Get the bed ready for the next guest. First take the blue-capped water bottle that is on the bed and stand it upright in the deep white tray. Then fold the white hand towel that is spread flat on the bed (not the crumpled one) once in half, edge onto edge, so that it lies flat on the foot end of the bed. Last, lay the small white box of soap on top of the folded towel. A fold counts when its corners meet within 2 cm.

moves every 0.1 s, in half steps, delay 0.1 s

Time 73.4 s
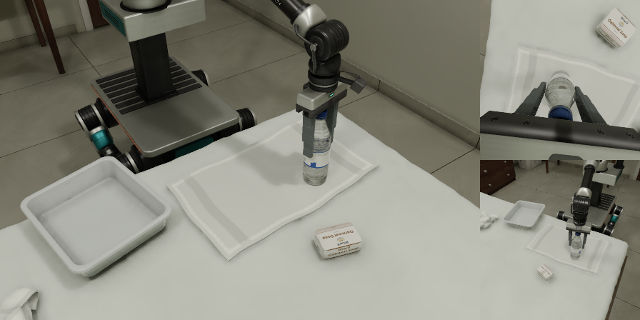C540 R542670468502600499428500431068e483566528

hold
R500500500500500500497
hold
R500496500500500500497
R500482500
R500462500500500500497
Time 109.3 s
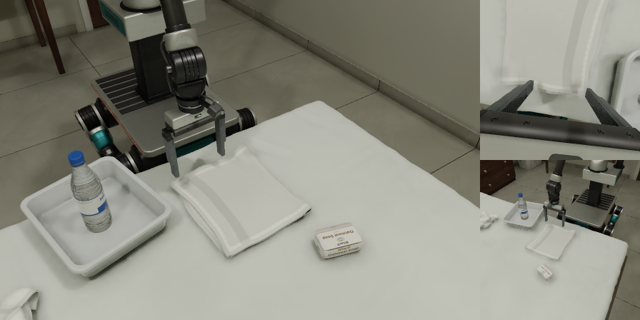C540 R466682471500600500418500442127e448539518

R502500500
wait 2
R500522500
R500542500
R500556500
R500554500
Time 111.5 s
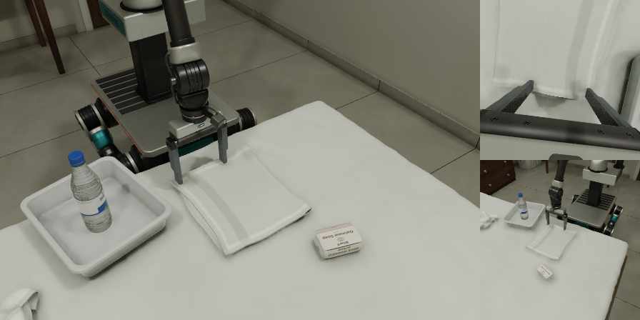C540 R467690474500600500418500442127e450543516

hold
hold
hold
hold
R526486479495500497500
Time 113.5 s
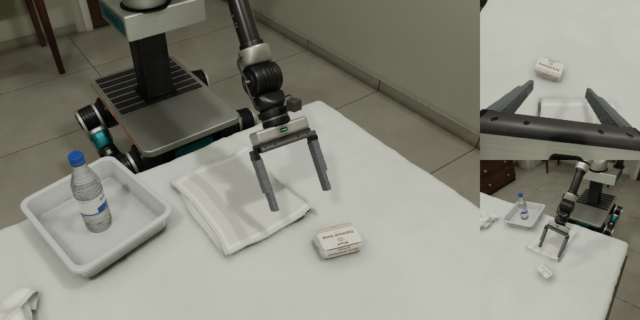C540 R530675427529574439410499455127e478559526

R588534436474504486500
R574532447479504489500
R549522466486502491500
R527512485
hold
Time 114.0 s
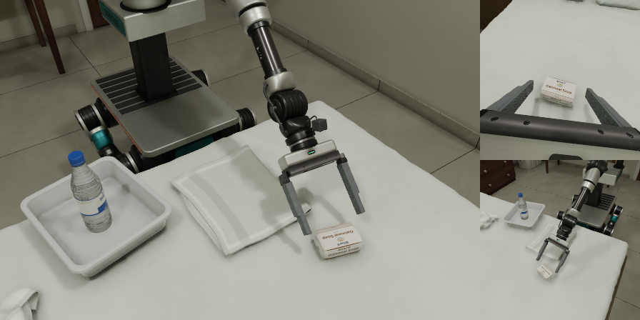C540 R546681416533561428409500458127e488586530

hold
hold
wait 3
R498502499
hold
hold
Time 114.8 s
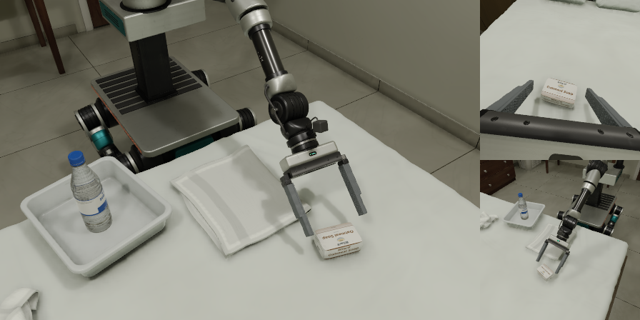C540 R546681415534560428409500458127e489588531

hold
R500516500500500500497
R501530498
R501544498500498500500
R501544496500498500497
R501542496500498500500
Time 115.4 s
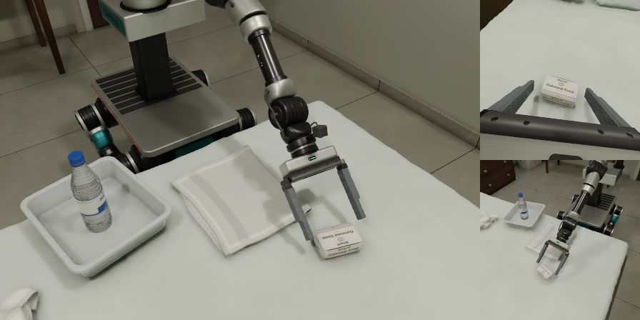C540 R546685415534560428409500458124e488593531

R501536498500498500497
R502526500
R500514500498498500497
hold
R500502500500500500497
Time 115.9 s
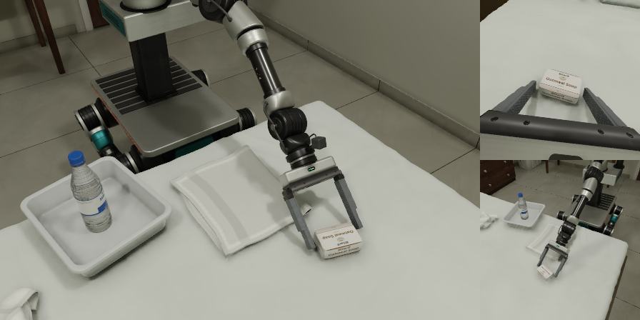C540 R546692415534560428410500457115e485601530

hold
R502500500500500500497
R500500498500500500500
R500500500500500500497
hold
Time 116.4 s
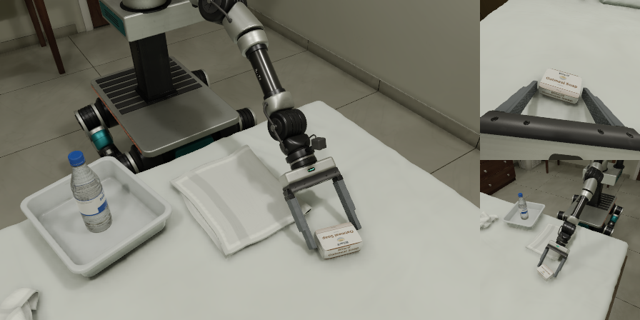C540 R546692415535560428410500457108e485601530

R500498500500500500497
hold
R500500500500500500497
R500500500
R500500500500500500497
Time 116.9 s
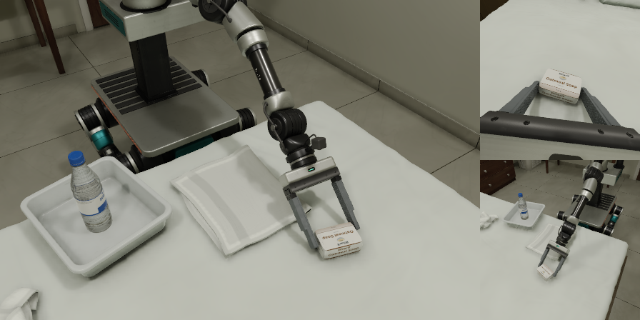C540 R546692414535560428410500457100e485601530

hold
R500500500500500500497
hold
R500498500
R496484501
R493466504
R489446507
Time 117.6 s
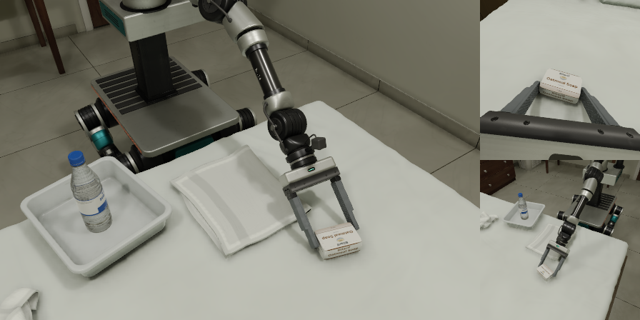C540 R546692415534560428410500457096e485601530

R488440509
R492454508
R495474505
hold
hold
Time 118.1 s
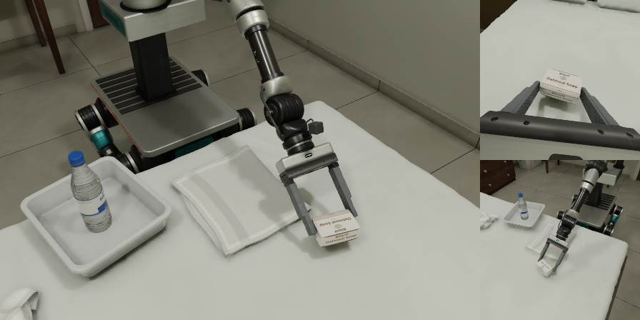C540 R544682416535560428410500457096e487586529

hold
R475486516
R451474534500498500500
R423464555
R411464568500496500500
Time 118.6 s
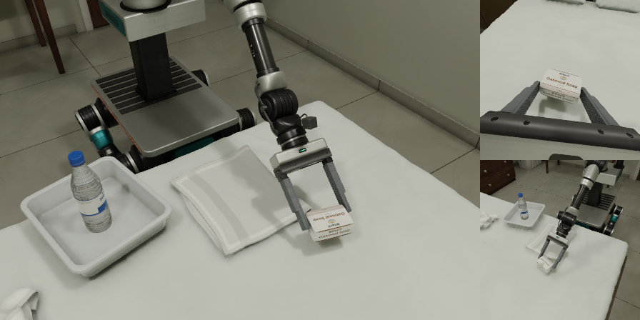C540 R539680419535560428410500457096e487580529

R402474579500494500500
R394480583500494500500e464402496
R392492583500494500500e464422494
R392498583500494500500e466438496
R393504579500494500500e465450492
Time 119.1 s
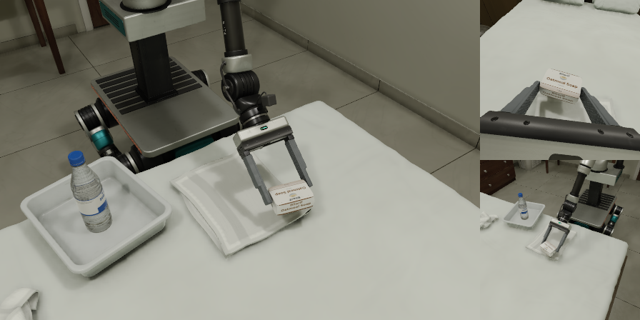C540 R519675435537560429412500453096e480558528

R395506577502494500500e467462489
R400508573e468472487
R406516570500496500500
R418534561
R434552549
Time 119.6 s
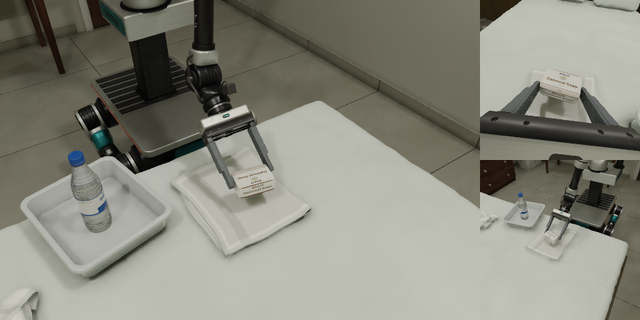C540 R499677450540560431413500450096e474550525

R453560534
R468558522
R482548512
R491538506
R497524503
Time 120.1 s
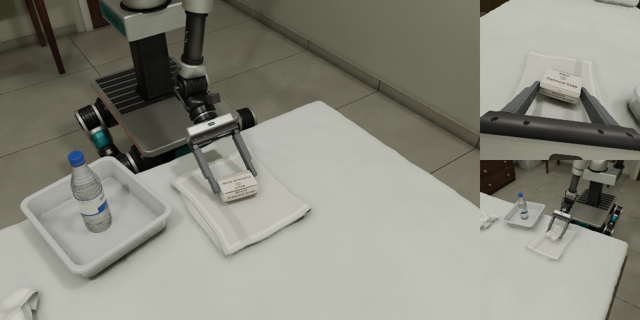C540 R490688456540560431414500450096e473559521

hold
hold
hold
R500502500502500500530
hold
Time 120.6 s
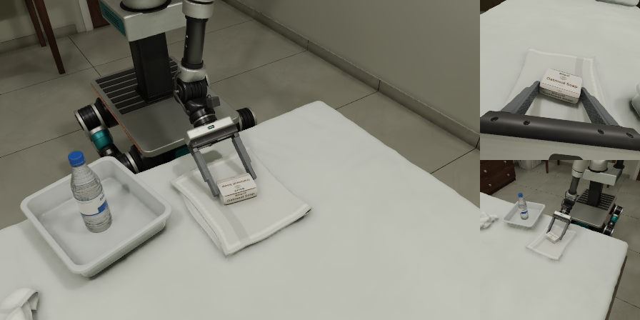C540 R490690456540560431414500450098e473561520

hold
hold
R499488504
R495464512
R488438519
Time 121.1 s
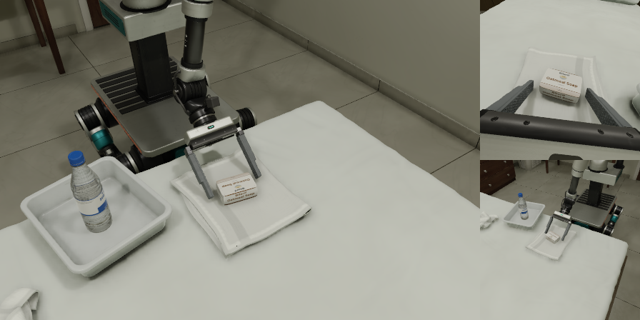C540 R490689456540560431414501450126e472561520

R484418527500500502500
R483412531508500506500
R483416531522498513500
R483422531531500517500
R481426531538500522500
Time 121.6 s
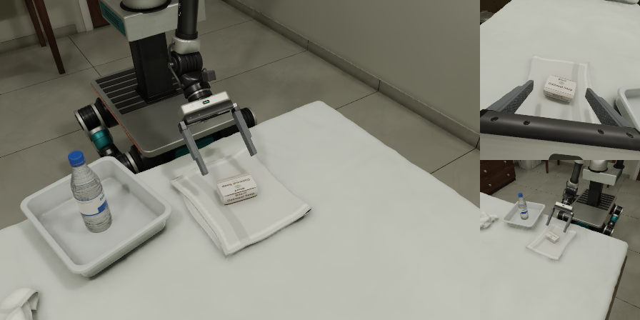C540 R487673462538566435414500449126e470544526

R481428533541500523500
R479428534543500525500
R479430532543500525500
R478428530541500525500
R481438523532500521500
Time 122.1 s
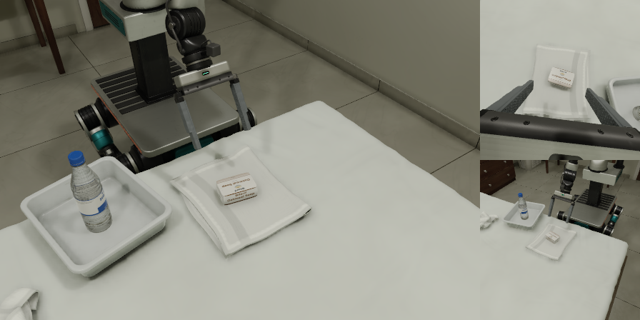C540 R483659469526587457414501450126e454520535

R487458513520500514500
hold
hold
R500500500
hold
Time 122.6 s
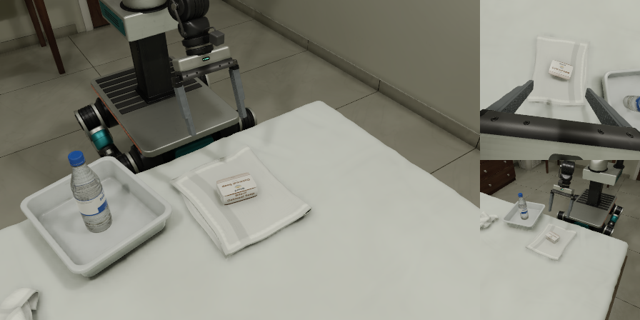C540 R481652471518593467414499450126e440514536

hold
hold
hold
hold
hold
